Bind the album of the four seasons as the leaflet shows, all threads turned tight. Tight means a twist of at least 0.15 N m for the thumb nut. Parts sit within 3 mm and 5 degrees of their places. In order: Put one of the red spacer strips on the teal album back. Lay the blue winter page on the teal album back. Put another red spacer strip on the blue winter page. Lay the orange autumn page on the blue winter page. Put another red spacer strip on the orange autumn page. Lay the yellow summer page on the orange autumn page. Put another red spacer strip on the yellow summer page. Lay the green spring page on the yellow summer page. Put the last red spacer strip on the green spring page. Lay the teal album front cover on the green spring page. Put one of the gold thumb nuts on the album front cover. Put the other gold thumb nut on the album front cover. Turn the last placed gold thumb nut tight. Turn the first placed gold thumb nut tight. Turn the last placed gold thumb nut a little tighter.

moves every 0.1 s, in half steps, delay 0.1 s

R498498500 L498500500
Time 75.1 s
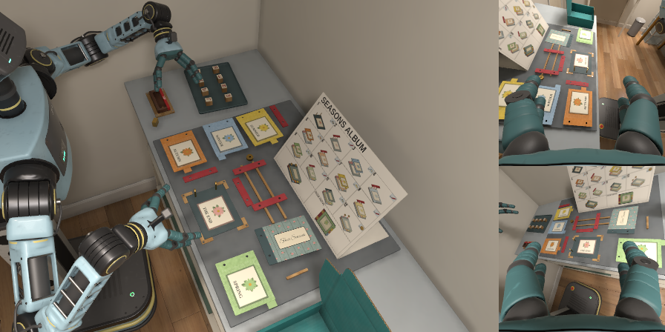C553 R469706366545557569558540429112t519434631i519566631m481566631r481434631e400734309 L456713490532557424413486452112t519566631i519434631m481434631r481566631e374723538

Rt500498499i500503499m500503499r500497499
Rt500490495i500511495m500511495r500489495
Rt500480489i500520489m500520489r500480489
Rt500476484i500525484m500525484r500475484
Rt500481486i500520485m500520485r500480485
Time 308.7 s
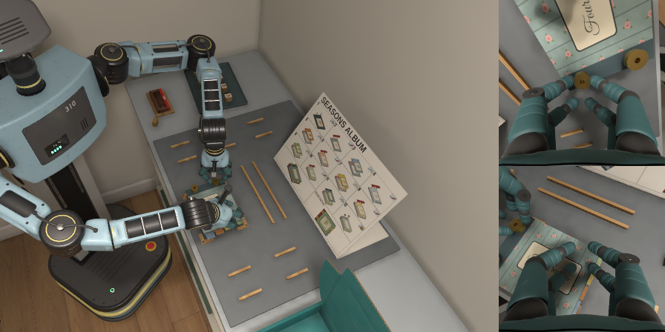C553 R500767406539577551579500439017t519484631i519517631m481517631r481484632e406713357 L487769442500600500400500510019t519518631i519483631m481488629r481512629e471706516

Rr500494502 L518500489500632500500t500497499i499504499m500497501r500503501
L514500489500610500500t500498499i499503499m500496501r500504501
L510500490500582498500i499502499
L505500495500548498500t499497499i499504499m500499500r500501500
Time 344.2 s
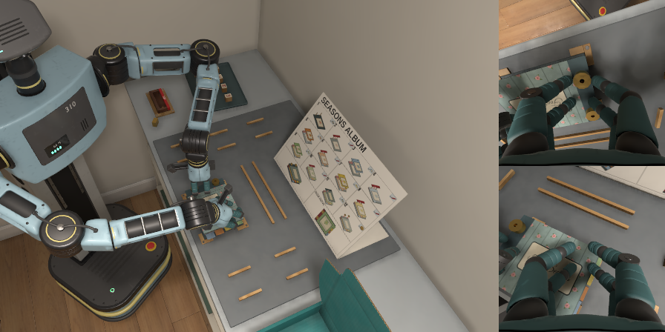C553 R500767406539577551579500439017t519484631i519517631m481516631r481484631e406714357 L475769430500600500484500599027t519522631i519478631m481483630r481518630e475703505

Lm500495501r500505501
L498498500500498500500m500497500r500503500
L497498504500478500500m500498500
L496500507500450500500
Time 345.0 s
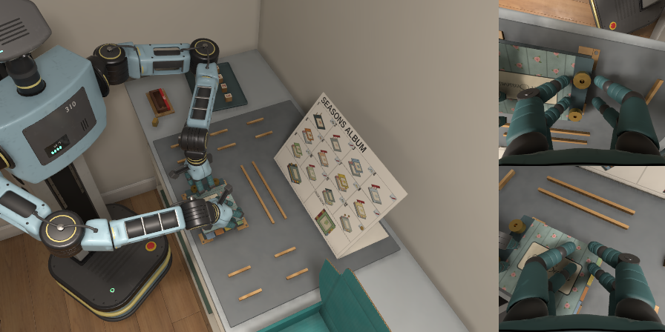C553 R500767406539577551579500439017t519484631i519517631m481516631r481484631e406714357 L474769432500600500435500576033t519525631i519475631m481476631r481524631e475703507

L478500508500354502500e496502507
L476500506500352502500
L476500499500352500500
L476500495502352500500
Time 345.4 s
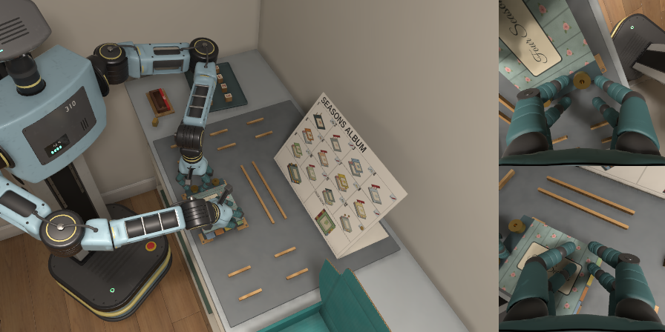C553 R500767406539577551579500439017t519484631i519517631m481516631r481484631e406713357 L470769434500600500400500498033t519525631i519475631m481476631r481524631e474704510

L478500487500354500500
L481500484500354500500
L485500481500354500500e504512478
L488500479500354500500e505510476
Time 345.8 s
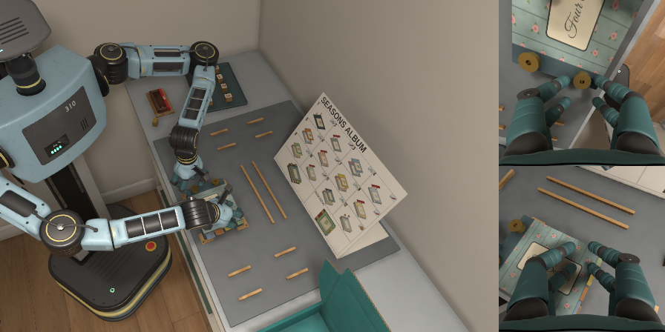C553 R500767406539577551579500439017t519484631i519517631m481516631r481484631e406713357 L467769432500600500438500421033t519525631i519475631m481476631r481524631e474706508

L494500478500354500500e505508476
L498500477500354500500e505510476
L505500476500354500500
L509500477500354500500
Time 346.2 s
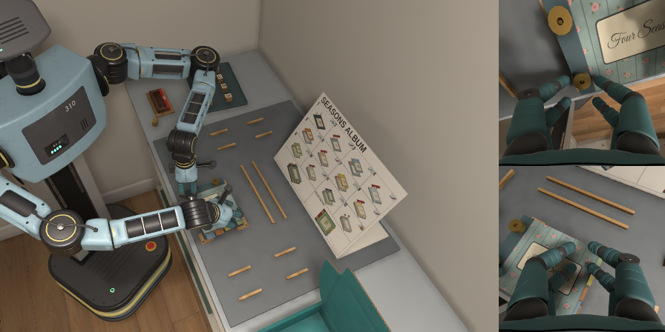C553 R500767406539577551579500439017t519484631i519517631m481516631r481484631e406713357 L466769428500600500522500402033t519525631i519475631m481476631r481524631e475708504

L512500480500352500500
Rr500497502 L515500485500352500500
L518500489500354500500
L522498494500354500500e498508498
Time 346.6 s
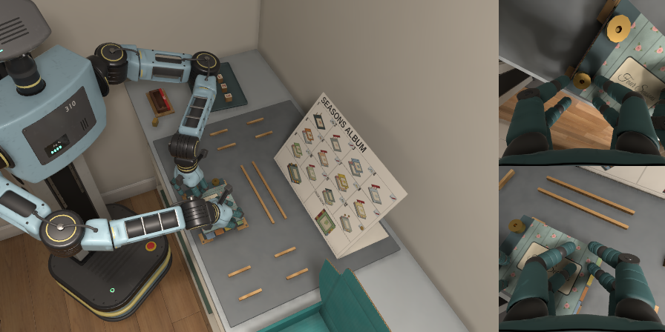C553 R500767406539577551579500439017t519484631i519517631m481516631r481484631e406713357 L468769425500600500590500456033t519525631i519475631m481476631r481524631e475711501

L522500500500354500500e498506500
L522500504500354500500e497506505
L521500508500354500500e496506509
L518500512500356500500e495506513
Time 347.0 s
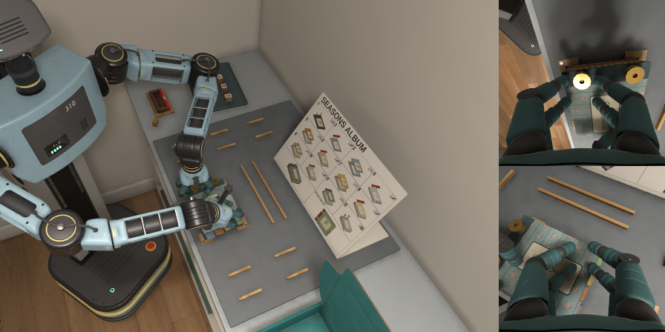C553 R500767406539577551579500439017t519484631i519517631m481516631r481484631e406713357 L472769425500600500591500541033t519525631i519475631m481476631r481524631e475712501

L514500513500376500500
Rm500502500 L508500512500402500500
L505500507500440500500
Rr500496501 L501500504
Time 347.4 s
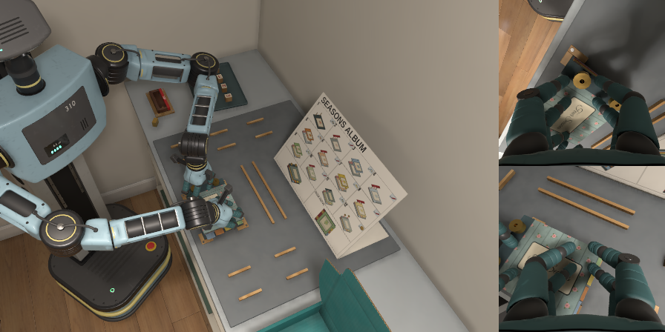C553 R500767406539577551579500439017t519484631i519517631m481516631r481484631e406713357 L475769427500600500542500591033t519525631i519475631m481476631r481524631e474713503

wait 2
Rm500501501
hold
Rr500496502
Lt500495500i500506500m500504500r500495500
hold
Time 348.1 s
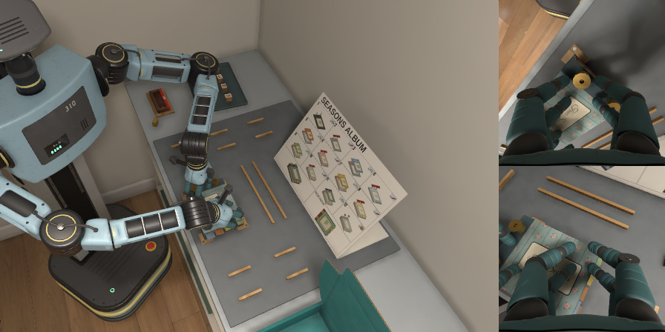C553 R500767406539577551579500439017t519484631i519517631m481516631r481484631e406713357 L475769428500600500535500594033t519525631i519475631m481476631r481524631e474713504

Lt500495500m500504500r500495500
Lt500496500i500504500m500504500r500496500
Lt500497499i500505499m500504499r500496499
Lt500493498i500512496m500510497r500490497
Rm500501501 Lt500489496i500518493m500516494r500484494
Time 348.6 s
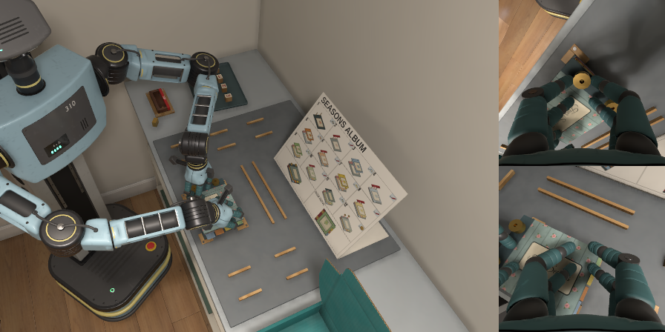C553 R500767406539577551579500439017t519484631i519517631m481516631r481484631e406713357 L475769428500600500535500594022t519519631i519481631m481481631r481518631e474713504

Lt500489496i500518493r500485494
L498498498500512500500t500489496r500491496
L497498493500538500500t500492497i500513495m500500501r500499500
L492498490500572500500t500494499i500510497m500497502r500503502
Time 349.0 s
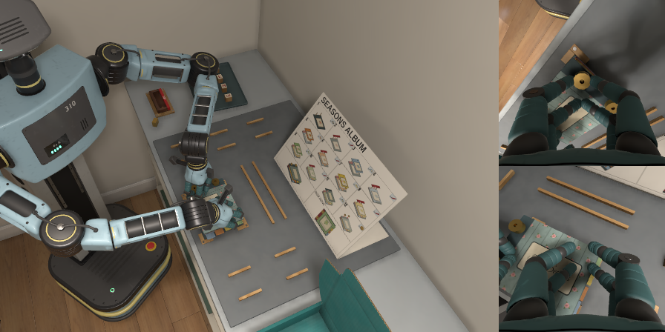C553 R500767406539577551579500439017t519484631i519517631m481516631r481484631e406713357 L475769428500600500537500593018t519517631i519483631m481493627r481506627e474713504

L487498485500606500500t500496499i500508498m500495502r500505502
L482500486500630500500t500497499i500506498m500494502r500506502
L480500488500642500500t500497499i500505499m500494502r500506502
L477500493500646500500i500504499r500505502e506486489
